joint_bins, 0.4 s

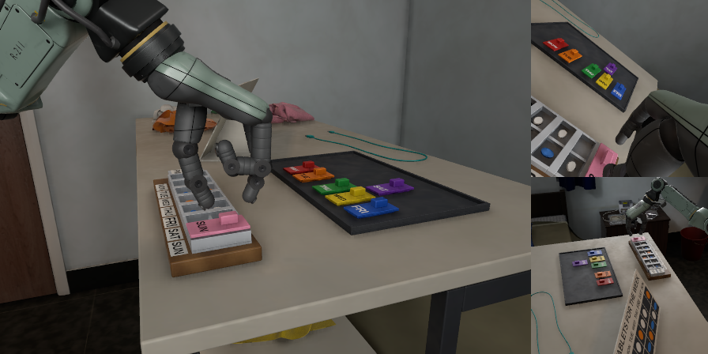R joints 49 13 102 30 -91 -48, 495 -308 81, 0 0 -100, 99 11 0, 19, tips 20 30 149, 20 83 150, 8 52 89, -13 49 80. Torso joints 699. Base. Camera 448 -745 230, 20 94 -29, 98 -22 -3

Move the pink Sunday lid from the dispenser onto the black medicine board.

128 126 119 128 138 122 41 128 128 128 128 128 128 128 128 128 128 128 128 128 128 128 128
